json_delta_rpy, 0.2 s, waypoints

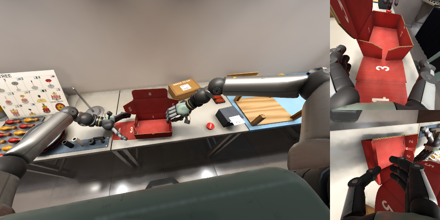R 484 -102 113, 4 62 -78, 5 78 62, 19, tips 0 -18 144, 23 18 146, 0 19 147, -23 18 147. L 511 163 59, -8 -91 -40, -100 6 5, 126, tips 0 89 136, 23 -89 137, 0 -88 137, -23 -89 137. Base. Head -9 52. Camera 129 -12 666, 61 -9 -79, -15 -99 0

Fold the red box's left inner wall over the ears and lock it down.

{"right": {"position": {"x": 3.1, "y": 30.8, "z": 2.0}, "rotation": {"roll": -15.8, "pitch": 1.1, "yaw": -0.1}, "grip": 0.23, "thumb": {"thumb_x": 0.0, "thumb_y": -5.7, "thumb_z": 0.6}, "index": {"index_x": 0.0, "index_y": 4.1, "index_z": 0.3}, "middle": {"middle_x": 0.0, "middle_y": 4.1, "middle_z": 0.4}, "ring": {"ring_x": 0.0, "ring_y": 4.3, "ring_z": 0.4}}, "left": {"position": {"x": -8.7, "y": 18.8, "z": 18.2}, "rotation": {"roll": 4.5, "pitch": -0.7, "yaw": 1.3}, "thumb": {"thumb_x": 0.0, "thumb_y": -2.0, "thumb_z": 1.8}, "index": {"index_x": 0.0, "index_y": 1.8, "index_z": 2.0}, "middle": {"middle_x": 0.0, "middle_y": 2.2, "middle_z": 1.9}, "ring": {"ring_x": 0.0, "ring_y": 2.9, "ring_z": 2.0}}, "base": {"forward": -0.1, "left": -0.1, "turn_left": 0.0}, "head": {"pan": 0.1, "tilt": 0.0}}
